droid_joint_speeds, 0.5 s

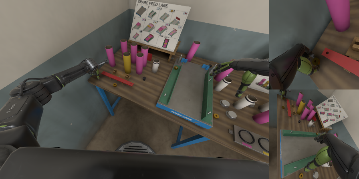R joints -26 81 49 127 93 -76 7, 364 -350 295, 0 0 -100, 91 42 0, 96, tips 15 -12 123, 21 106 124, 4 106 125, -13 107 122, -28 104 102. L joints 62 38 -78 67 35 -64 77, 625 330 18, 0 0 -100, -81 -58 0, 14, tips 15 -26 124, 15 -66 126, 6 -43 74, -10 -40 66, -21 -39 59. Torso joints 472. Base. Head 3 55. Camera 95 3 610, 57 3 -82, 5 -100 0

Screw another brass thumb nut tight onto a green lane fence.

[0.00, 0.00, 0.00, 0.00, 0.00, 0.00, 0.00, 0.00, 0.000, 0.000, 0.000, 0.000, 0.000, 0.000, 0.000, 0.000, 0.000, 0.000, 0.000, 0.000, 0.000, 0.000, 0.000, 0.06, 0.05, 0.00, 0.11, 0.04, -0.10, -0.01, 1.00, 0.000, -0.008, -0.002, 0.001, 0.005, -0.001, 0.000, 0.000, -0.007, 0.000, 0.000, -0.010, 0.001, -0.002, -0.008, 0.000, 0.000, 0.000, 0.000, 0.00, 0.00]
